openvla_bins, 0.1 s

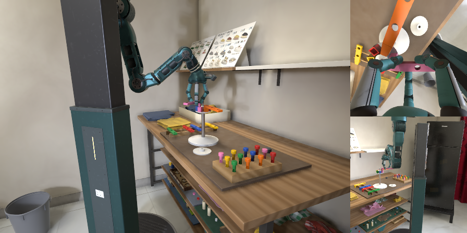R 111 -78 1026, 0 98 21, -93 7 -35, 33, tips 0 -23 152, 21 12 152, -23 13 152. Base. Camera 401, -3 -98 -21

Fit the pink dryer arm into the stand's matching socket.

128 131 129 128 128 129 31 128 128 128 129 129 128 128 129 128 128 128 128
